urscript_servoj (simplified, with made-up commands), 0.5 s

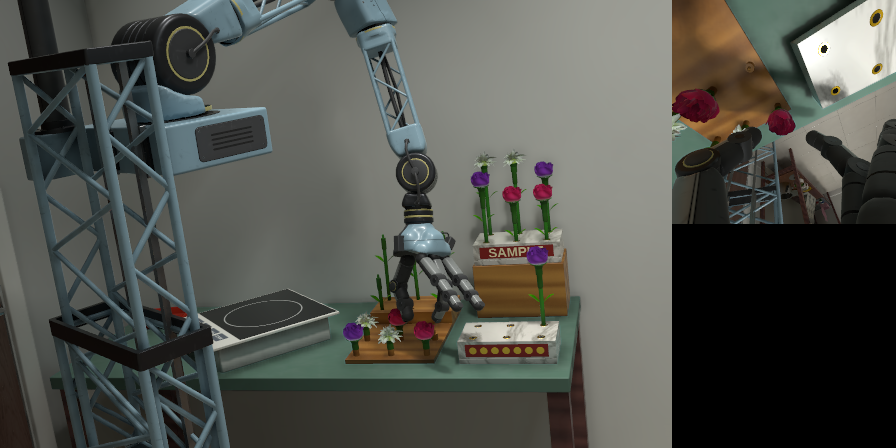R joints -8 69 -21 118 48 14 41, 465 -142 103, -26 -15 -95, -1 -99 16, 59, tips 0 -42 176, 30 124 157, 0 40 178, -30 125 157. Torso joints 846. Camera -715 -1321 666, 63 75 -21, 74 -66 -13
servoj([-0.1429, 1.2121, -0.3648, 2.0528, 0.8323, 0.2476, 0.7240])
rq_move(155)
set_thumb([0.000, -0.042, 0.176])
set_index([0.030, 0.124, 0.157])
set_middle([0.000, 0.040, 0.178])
set_ring([-0.030, 0.125, 0.157])
set_torso([0.846])

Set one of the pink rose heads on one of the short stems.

servoj([-0.1229, 1.2647, -0.3378, 2.0117, 0.8425, 0.2217, 0.7242])
rq_move(156)
set_thumb([0.000, -0.041, 0.176])
set_index([0.030, 0.125, 0.157])
set_middle([0.000, 0.038, 0.178])
set_ring([-0.030, 0.124, 0.157])
